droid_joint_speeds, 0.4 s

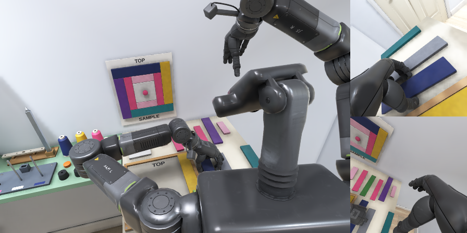R joints 145 12 -70 79 -88 112 -112, 437 -5 412, 0 0 -100, 100 0 0, 96, tips 15 -12 123, 21 106 124, 4 106 125, -13 107 122, -28 104 102. L joints 98 50 -86 127 93 -56 -8, 385 68 17, 0 0 -100, -12 99 0, 51, tips 15 -14 124, 24 -79 126, 7 -80 125, -10 -40 66, -21 -39 60. Torso joints 152. Base. Camera -177 178 640, 84 1 -55, -3 -100 -7

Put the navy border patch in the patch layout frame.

[0.00, 0.00, 0.00, 0.00, 0.00, 0.00, 0.00, 0.00, 0.000, 0.000, 0.000, 0.000, 0.000, 0.000, 0.000, 0.000, 0.000, 0.000, 0.000, 0.000, 0.000, 0.000, 0.000, 0.03, 0.01, -0.06, 0.00, 0.00, 0.04, -0.01, 0.47, 0.000, 0.000, 0.000, 0.000, 0.000, 0.000, 0.000, 0.003, 0.000, 0.000, 0.000, 0.000, 0.000, 0.000, 0.000, 0.000, 0.000, 0.000, 0.000]
